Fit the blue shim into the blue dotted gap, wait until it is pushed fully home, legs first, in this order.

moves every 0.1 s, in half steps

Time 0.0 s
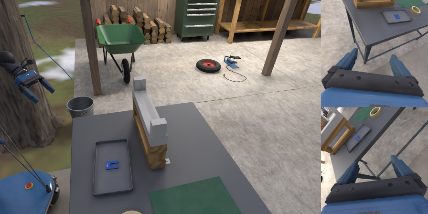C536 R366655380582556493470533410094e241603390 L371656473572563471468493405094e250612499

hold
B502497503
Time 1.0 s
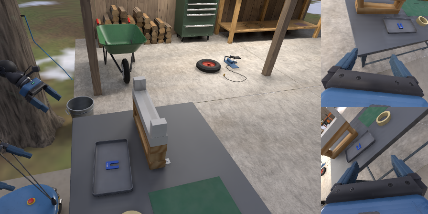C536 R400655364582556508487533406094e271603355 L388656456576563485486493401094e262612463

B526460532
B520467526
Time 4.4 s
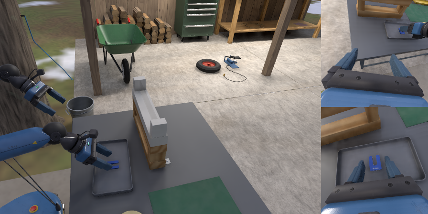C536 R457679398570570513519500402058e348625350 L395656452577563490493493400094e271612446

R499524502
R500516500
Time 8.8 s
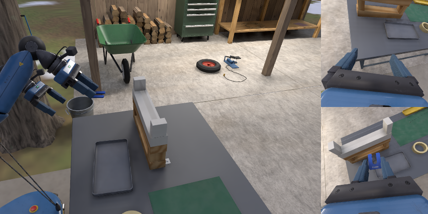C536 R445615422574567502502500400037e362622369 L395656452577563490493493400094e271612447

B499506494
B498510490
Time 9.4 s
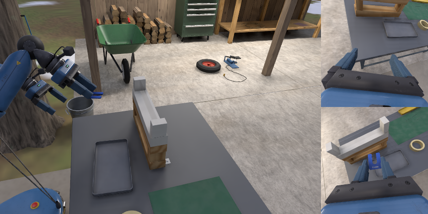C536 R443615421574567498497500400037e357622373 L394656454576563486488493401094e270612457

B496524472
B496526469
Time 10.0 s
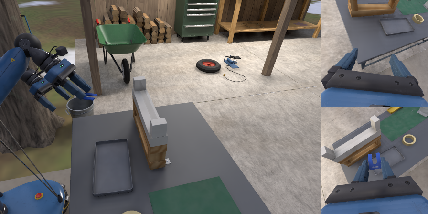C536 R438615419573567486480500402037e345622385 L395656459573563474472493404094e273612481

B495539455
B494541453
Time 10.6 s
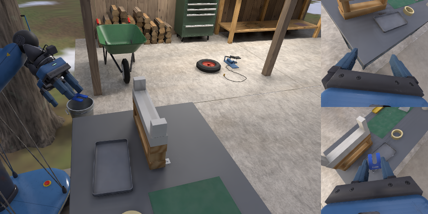C536 R430615417567567470459500409037e332622405 L397656466565563458451493413094e283612515

B493549444
B493550442
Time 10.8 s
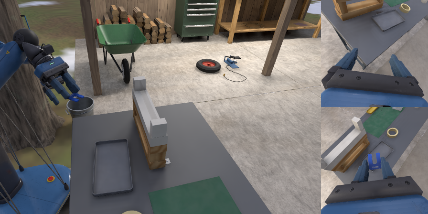C536 R426615417565567464451500413037e328622414 L398656469561563453444493418094e289612527

B493551441
B493552441
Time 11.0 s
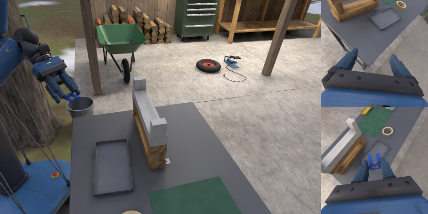C536 R423615417561567458443500418037e325622423 L400656471557563447436493423094e296612539

B493553441
B493552440
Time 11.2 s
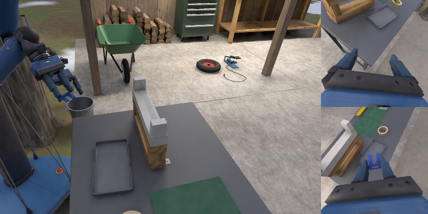C536 R420615418557567453436500423037e323622432 L402656474552563442429493429094e305612551

B493552439
B493553440
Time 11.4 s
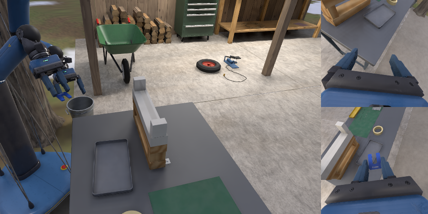C536 R416615419552567447429500430037e321622442 L404656476546563438423493437094e314612562

B493553441
B493552441
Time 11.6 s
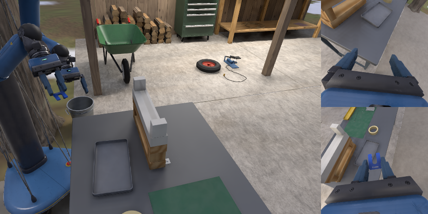C536 R413615420547567443423500437037e321622452 L406656478540563434417493444094e325612572

B493551441
R500500500 B493551442
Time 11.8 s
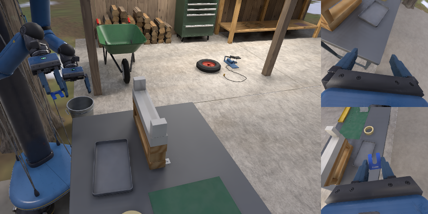C536 R410615421542567439417500444037e321622462 L408656480534563430413493452094e336612581

B493550443
B494548445
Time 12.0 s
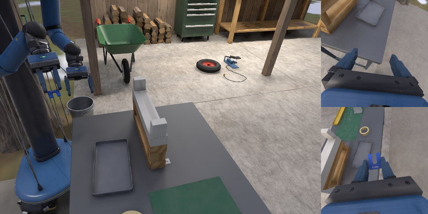C536 R407615423536567435412500452037e322622471 L411656482527563427409493460094e348612589

B494547446
B493546448
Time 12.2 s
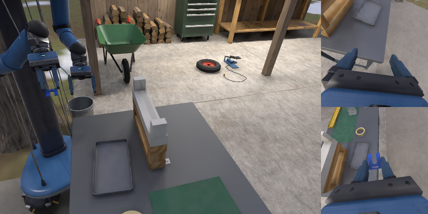C536 R405615425530567432409500459037e324622480 L413656483521563425406493468094e360612595

B493544450
B494542452
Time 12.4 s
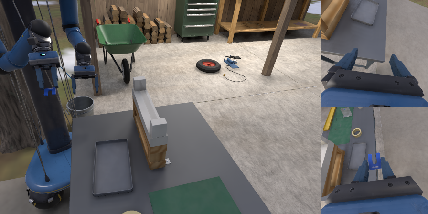C536 R403615427525567430406500467037e326622488 L416656484515563424403493475094e371612600

B495540454
B495538457
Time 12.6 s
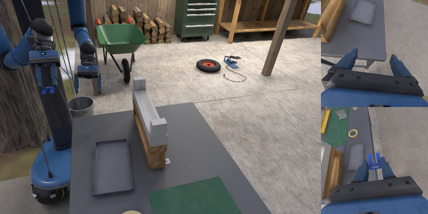C536 R401615429520567429404500474037e329622495 L418656485510563423402493482094e382612603

B494535459
B494533462
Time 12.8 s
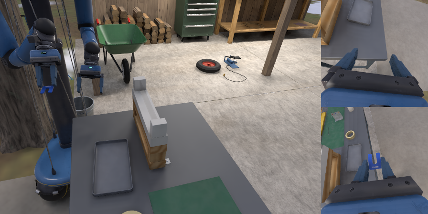C536 R399615430515567428402500480037e332622502 L420656485504563423401493489094e392612606

B495531465
B496528468
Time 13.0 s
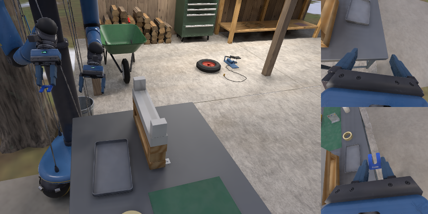C536 R398615432511567427401500485037e335622507 L422656485500563423400493494094e400612608

B496525471
B496522474
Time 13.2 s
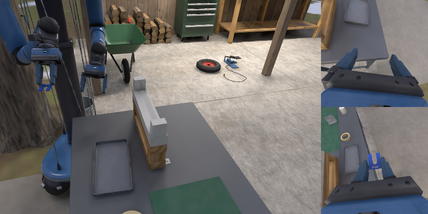C536 R397615433508567426401500490037e337622511 L423656486497563423400493499094e407612609

B497520477
B497517481
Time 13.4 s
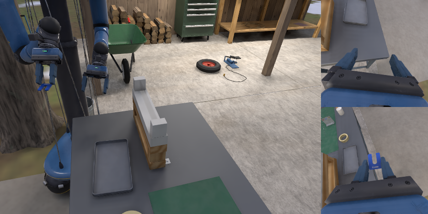C536 R396615434505567426400500493037e339622514 L424656486494563423400493502094e413612609

B497514485
B498510488
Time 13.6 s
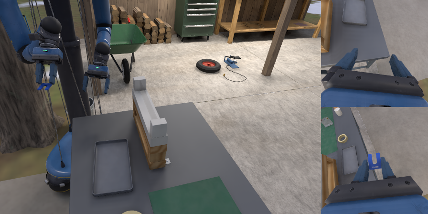C536 R396615435503567426400500496037e341622516 L425656486492563423400493505094e417612610

B499507491
B499504495
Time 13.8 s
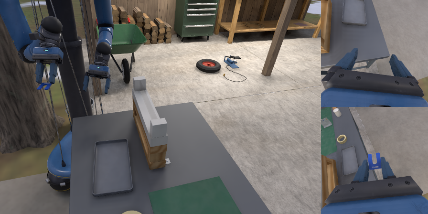C536 R396615435502567426400500497037e342622517 L425656486491563423400493506094e419612610

B500502498
B500503500
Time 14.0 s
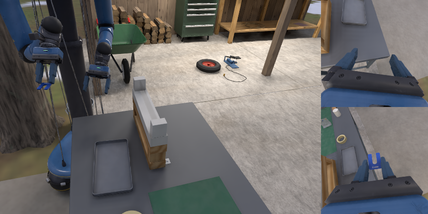C536 R395615435502567426400500498037e342622518 L425656486491563423400493507094e420612610

B499506500
B499511500
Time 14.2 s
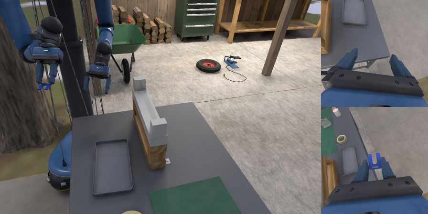C536 R396615435502567426400500498037e343622518 L426656486491563423400493507094e421612610

B499515500
B498519500
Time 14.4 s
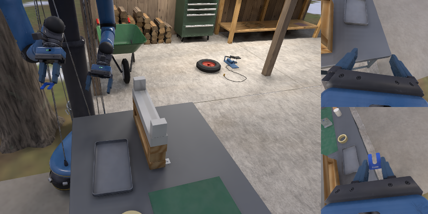C536 R399615437502567426400500498037e346622519 L429656487491563423400493507094e424612611

B498523500
B498526500
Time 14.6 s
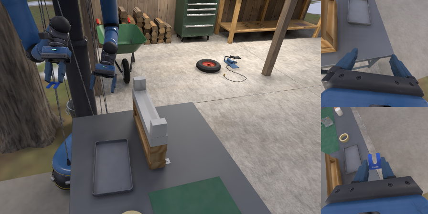C536 R404615439502567426400500498037e351622521 L434656489491563423400493507094e429612613

B497529500
B497533500
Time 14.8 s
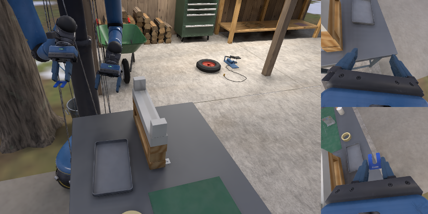C536 R410615441502567426400500498037e357622524 L440656491491563423400493507094e434612616

B497536500
B496539500
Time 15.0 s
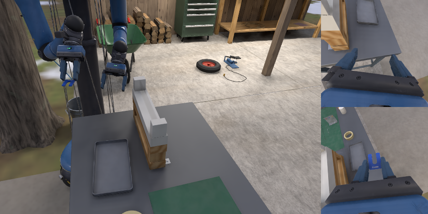C536 R417615444502567426400500498037e364622526 L447656494491563423400493507094e442612618

B496542500
B496545500
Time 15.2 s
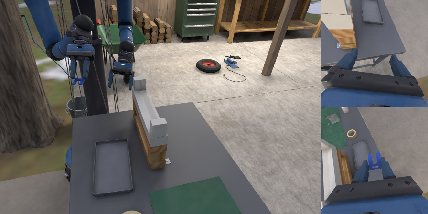C536 R426615447502567426400500498037e373622530 L456656498491563423400493507094e451612622

B496547499
B495548499
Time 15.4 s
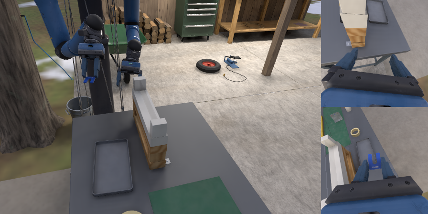C536 R436615451502567426400500498037e383622534 L466656502490563423400493507094e460612626

B495550500
B495552500
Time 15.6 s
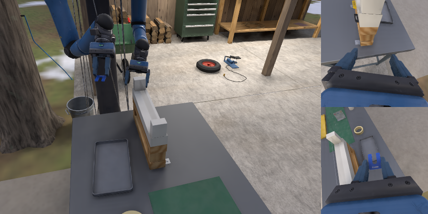C536 R446615455502567426400500498037e393622538 L476656506490563423400493507094e471612630

B495553500
B495553500
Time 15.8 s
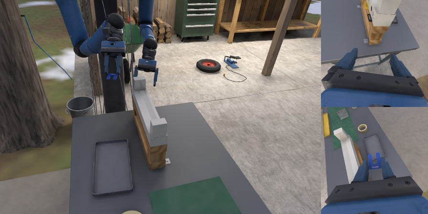C536 R457615460502567426400500498037e404622542 L487656510490563423400493507094e482612634

B495554500
B495554499
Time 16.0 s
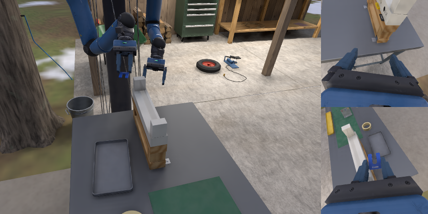C536 R469615464502567426400500498037e416622547 L499656515490563423400493507094e493612639

B495554499
B495554500
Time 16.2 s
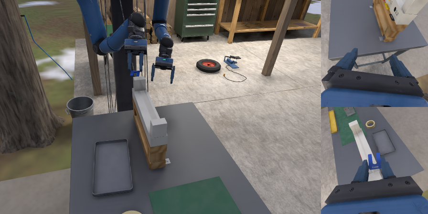C536 R480615469501567426400500498037e427622551 L510656519490563423400493507094e505612643

B495553500
B496552500
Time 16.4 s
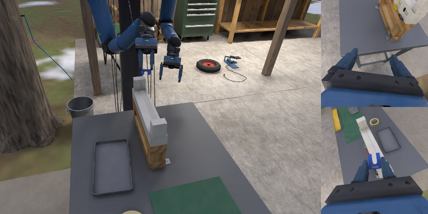C536 R488615472502567426400500498037e438622556 L518656522490563423400493507094e516612647

B496551500
B495549499
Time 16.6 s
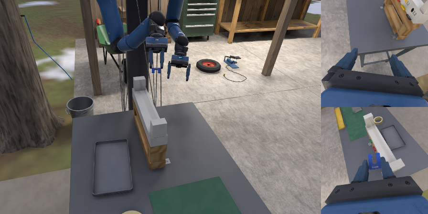C536 R502615477501567426400500498037e449622560 L532656527490563423400493507094e527612651

B495547499
B496545500
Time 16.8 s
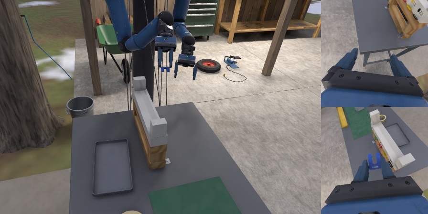C536 R511615481501567426400500498037e459622564 L542656531490563423400493507094e537612655

B496543500
B496540500
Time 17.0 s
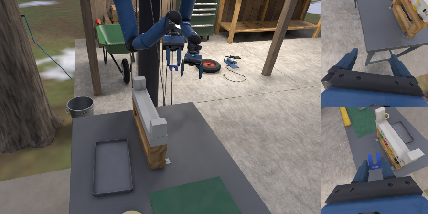C536 R520615485501567426400500498037e468622567 L551656535490563423400493507094e546612659

B497537500
B497534500
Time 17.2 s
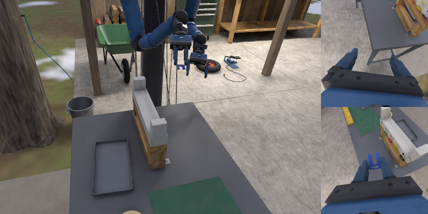C536 R529615488501567426400500498037e475622570 L559656538490563423400493507094e553612662

B497531499
B497527499
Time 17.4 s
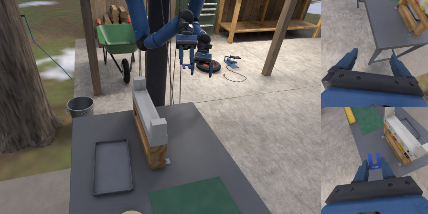C536 R535615490501567426400500498037e482622573 L565656540490563423401493507094e560612664

B498523500
B498520500
